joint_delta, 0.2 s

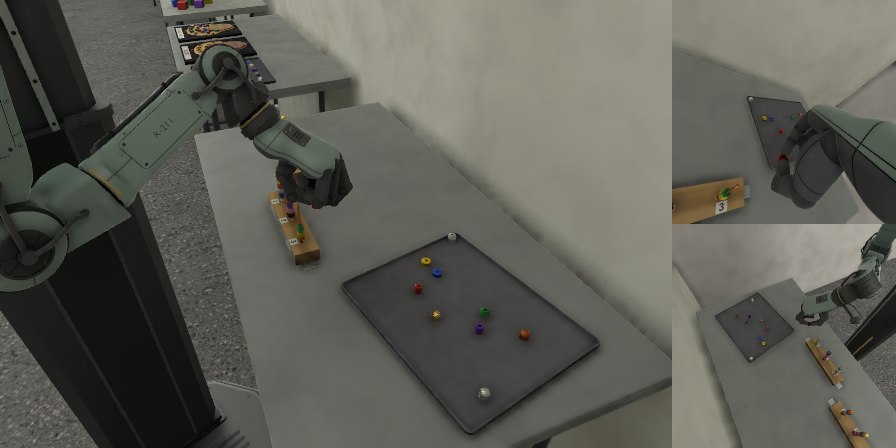R joints -99 -16 126 -36 -94 61, 144 338 145, 4 1 -100, 86 50 4, 3, tips 22 39 129, 25 69 131, 8 54 76, -13 51 68. Torso joints 772. Base. Camera 635 -65 594, -59 53 -61, 69 73 -3

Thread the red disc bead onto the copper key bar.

R420519478486459560497t501507497i501494497m500500500r500500500 B500500500
